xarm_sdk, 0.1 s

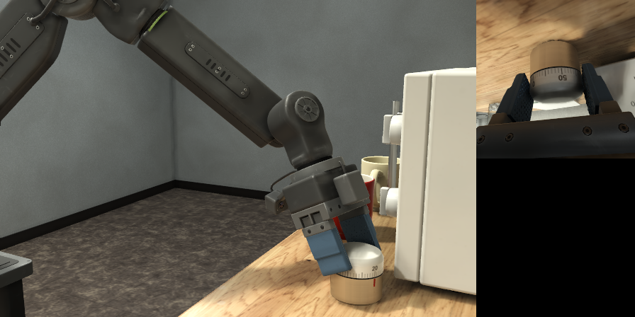R 529 204 50, 44 -11 -89, 23 97 0, 61. Camera 702 -383 282, -48 86 -18, 87 49 -1
arm.set_servo_cartesian([528.9, 204.1, 49.8, -179.9, 27.0, 166.6])
arm.set_gripper_position(547)

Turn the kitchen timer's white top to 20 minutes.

arm.set_servo_cartesian([527.7, 204.7, 41.9, -180.4, 26.0, 165.0])
arm.set_gripper_position(416)
